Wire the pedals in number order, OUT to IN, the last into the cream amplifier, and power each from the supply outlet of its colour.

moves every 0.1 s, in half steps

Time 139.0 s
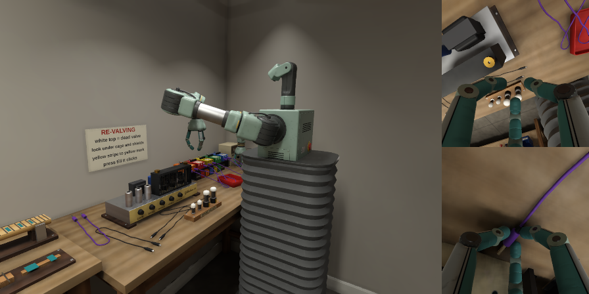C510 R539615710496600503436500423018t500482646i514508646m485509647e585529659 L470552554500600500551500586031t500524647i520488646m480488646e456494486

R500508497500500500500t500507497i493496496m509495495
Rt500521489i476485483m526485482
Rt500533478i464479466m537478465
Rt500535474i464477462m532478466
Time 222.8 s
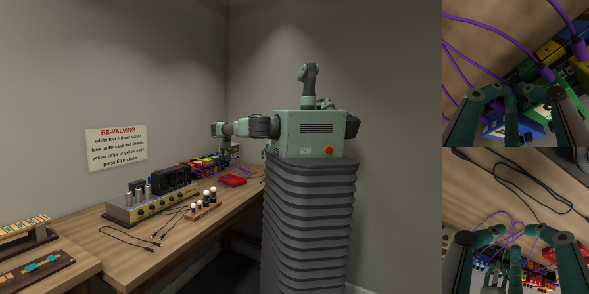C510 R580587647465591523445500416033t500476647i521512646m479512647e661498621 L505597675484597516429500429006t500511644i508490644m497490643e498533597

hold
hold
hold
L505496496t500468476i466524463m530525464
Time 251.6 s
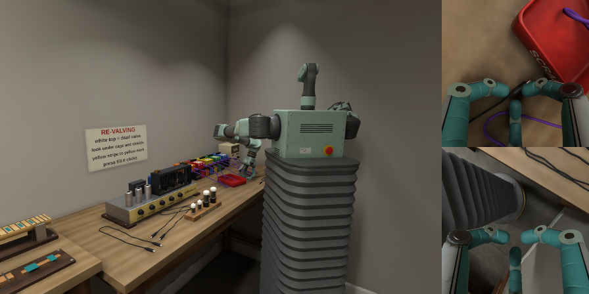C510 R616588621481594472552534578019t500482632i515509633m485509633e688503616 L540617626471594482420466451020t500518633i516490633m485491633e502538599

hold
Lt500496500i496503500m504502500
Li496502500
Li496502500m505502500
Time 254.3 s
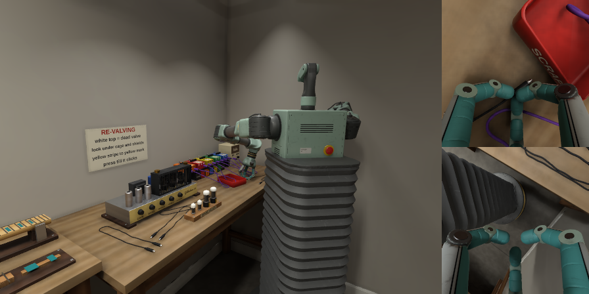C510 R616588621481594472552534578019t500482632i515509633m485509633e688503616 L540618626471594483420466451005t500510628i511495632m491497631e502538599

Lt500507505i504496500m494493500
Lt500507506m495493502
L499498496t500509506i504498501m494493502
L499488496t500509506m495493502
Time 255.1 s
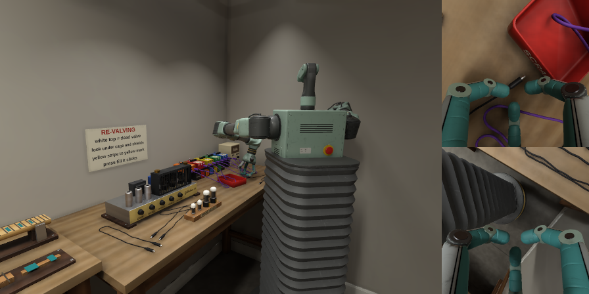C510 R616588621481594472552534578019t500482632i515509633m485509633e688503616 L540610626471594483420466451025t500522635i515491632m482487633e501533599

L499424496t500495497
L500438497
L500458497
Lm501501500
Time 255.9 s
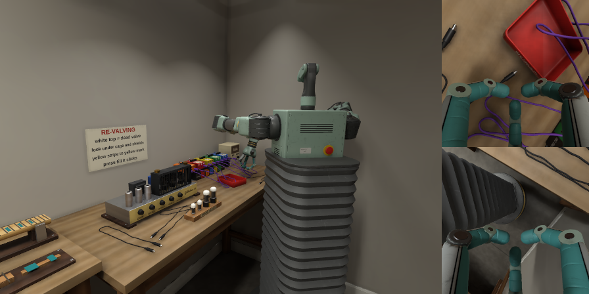C510 R616588621481594472552534578019t500482632i515509633m485509633e688503616 L540600626471594482420466451020t500518632i515491632m484491633e500524599

L494526495500500503500
L488550491498500504500e504548499
L484566489496498505500
L484570489
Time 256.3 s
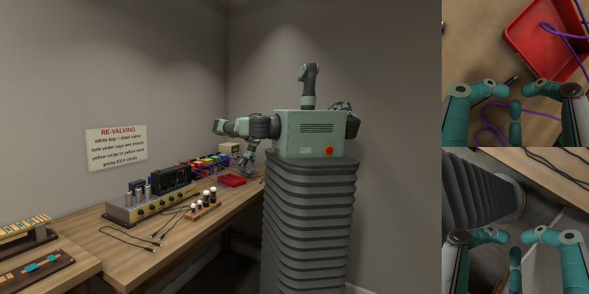C510 R616588621481594472552534578019t500482632i515509633m485509633e688503616 L538608625469593481421463451020t500518632i515491632m484491633e501529599

L488564491
L495552494
L498538497
L500524497
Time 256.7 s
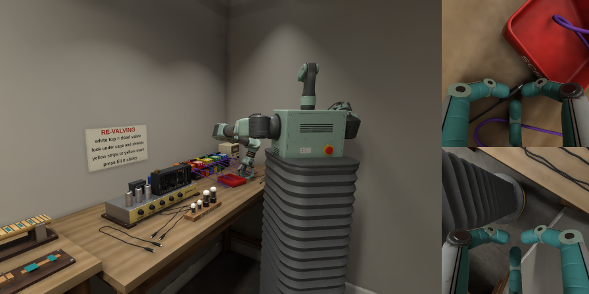C510 R616588621481594472552534578019t500482632i515509633m485509633e688503616 L537617624468593480421463451020t500518632i515491632m484491633e501537598

L500514497
hold
Li500500501
hold
Lt500496500i498501501m503500500
Li497501501m504501501
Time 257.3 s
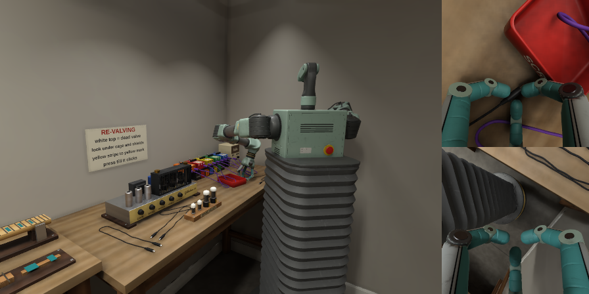C510 R616588621481594472552534578019t500482632i515509633m485509633e688503616 L537618624469593481421463451018t500517632i515492632m485493632e501538598

Lt500496500i497501501m504501501
Lt500501500i496501501m504501501
Li496502500m504502500
Li501499500m504502500
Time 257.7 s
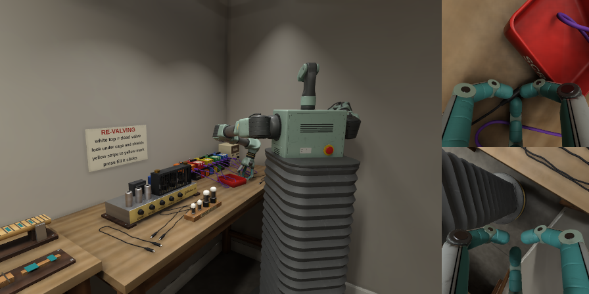C510 R616588621481594472552534578019t500482632i515509633m485509633e687503616 L537618624469593481421463451011t500516632i511494632m489495632e501538598

Lt500498500i498500499m502500499
L498502497t500496498i496501497m504501497
hold
hold
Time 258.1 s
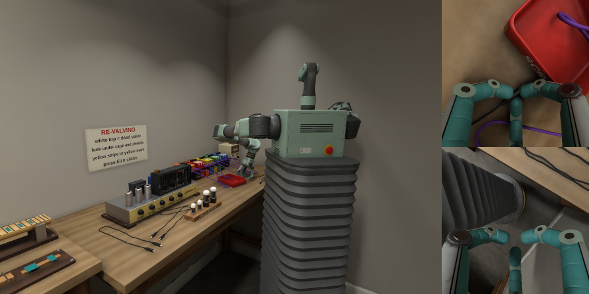C510 R616588621481594472552534578019t500482632i515509633m485509633e687503616 L537618624469593481421463451010t500515631i512494631m490495632e501538598

L500500497t500496499i494502497m505502497
L507500492498496501500t500496499i494503497
L516500485500492500500i493503496m506503496
L531500474500484500500t500495498m507503495
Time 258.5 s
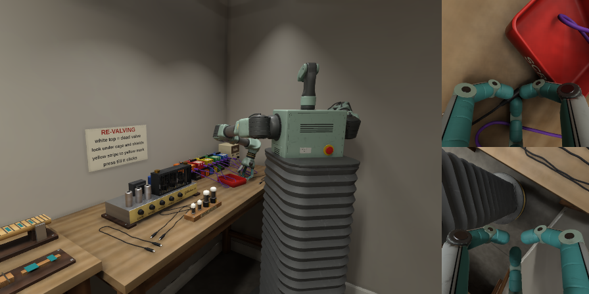C510 R616588621481594472552534578019t500482632i515509633m485509633e687503616 L538618624468593480422463450009t500515631i511494632m490495632e502538598

L544500465500478500500i492504495m508503495
L552500459500474500500t500494497m509504494
L554500459500474500500i491505494
L547500462500478500500t500493497i490505493m510505493
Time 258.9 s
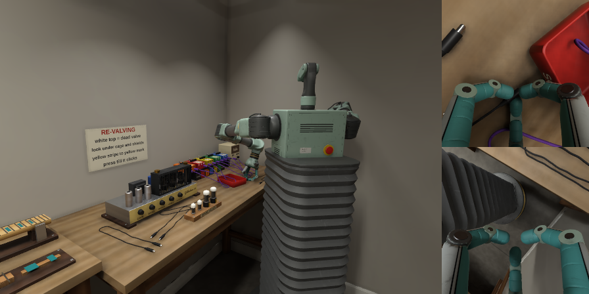C510 R616588621481594472552534578019t500482632i515509633m485509633e687503616 L545618619471593476429463440009t500515631i511495632m490495632e505537600

L537500470500482500500
L523500480t500496498i494503495m507502495
Lt500501500i501499499m500498499
L505498494t500504502i506496501m495495501
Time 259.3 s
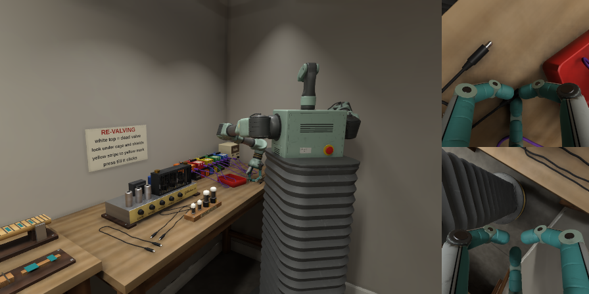C510 R616588621481594472552534578019t500482632i515509633m485509633e687503616 L549618615473593474434462435009t500514631i511495631m489495632e507536601

L504494495499498498500
L502486496t500504502i505496502m495495502
L502478499t500501501i504497502m495496502
L505466504i502499501m497498501
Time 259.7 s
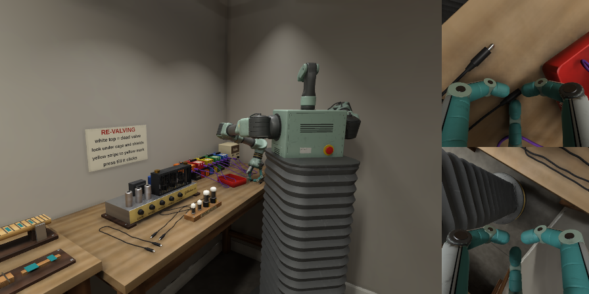C510 R616588621481594472552534578019t500482632i515509633m485509633e688503616 L550617615473593474434463435021t500518633i516491633m484490633e507535602

L512454509502500499500i499500500m500501500
L520446517i499501500
L529442526503500498500e522468513
L533442530503500498500e528472514
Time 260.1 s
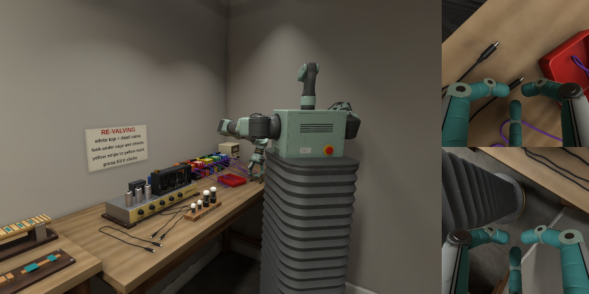C510 R616588621481594472552534578019t500482632i515509633m485509633e688503616 L553609618474593474434464435020t500518633i516491633m484491633e509530603

L534442532503500498500t500500499
L529450526
L523462520502500499500
L513476510
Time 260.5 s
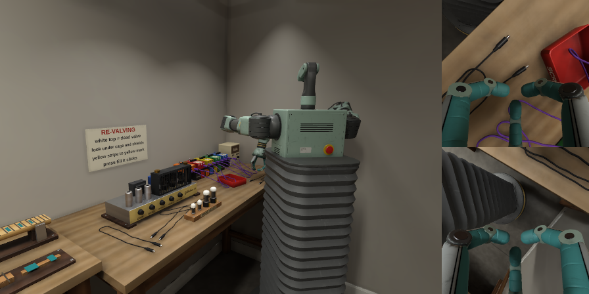C510 R616588621481594472552534578019t500482632i515509633m485509633e687503616 L558601623475594476433465434020t500518632i516491633m484491633e513525605

L505488504502500499500
L500494500
hold
hold
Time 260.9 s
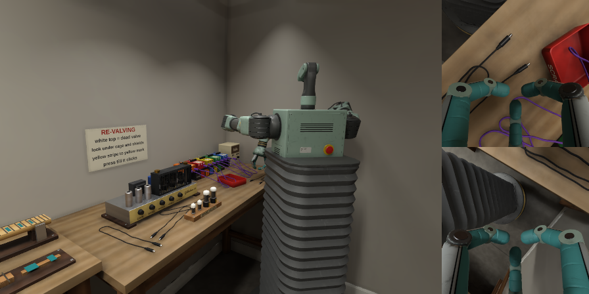C510 R616588621481594472552534578019t500482632i515509633m485509633e687503616 L558600624475594476433466434020t500518632i516491633m484491633e514524605

L491510492
L484524485500502500500
L474546475
L466562468
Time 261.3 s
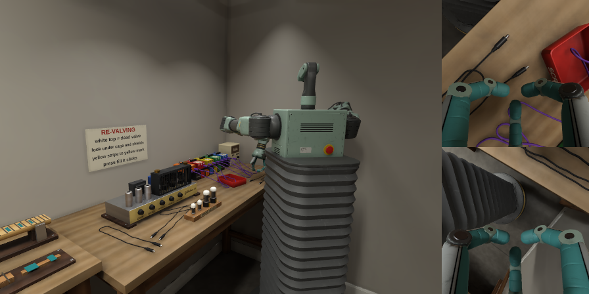C510 R616588621481594472552534578019t500482632i515509633m485509633e687503616 L556605621475594476433466434020t500518632i516491633m484491633e512526604

L467570470500502500500
L475566476
L486554485
L494542492
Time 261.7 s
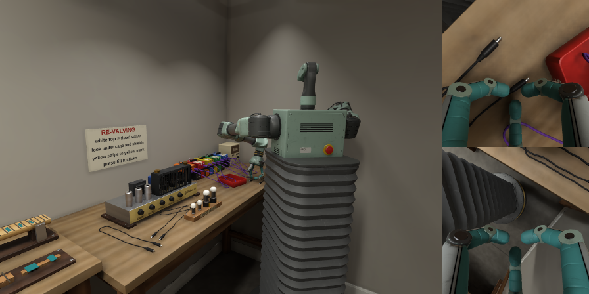C510 R616588621481594472552534578019t500482632i515509633m485509633e687503616 L552615618475594476432466435020t500518632i516491633m484491633e508534602

L498528497
L499516498
L499508498
hold
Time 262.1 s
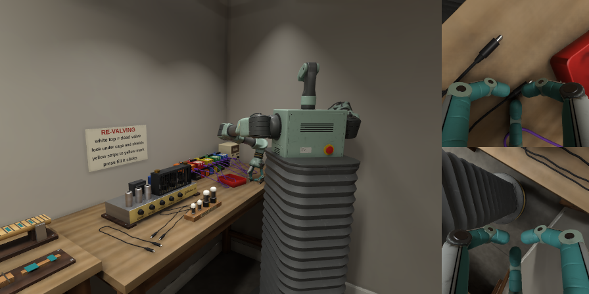C510 R616588621481594472552534578019t500482632i515509633m485509633e687503616 L552618618475594477432466435020t500519632i516492632m484492633e508537602

Lt500497501i496501500m504501500
Lt500496501i496502500m505502500
Li496502500
Li496502500m504502500
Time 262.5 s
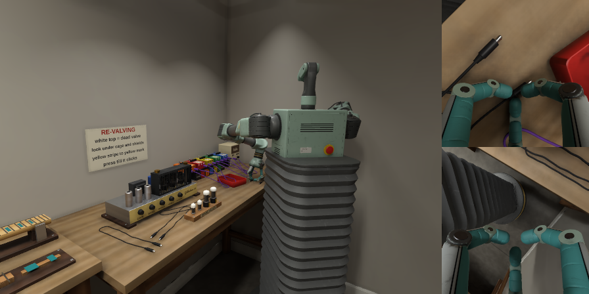C510 R616588620481594472552534578019t500482632i515509633m485509633e687503616 L552618618475594476432465435013t500517632i512494632m489493633e508537602

Lt500497501i496502500m504502500
Lt500497501i496502500m504502500
Lt500501501i499500500m504503500
Lt500501501i498501499m501501499
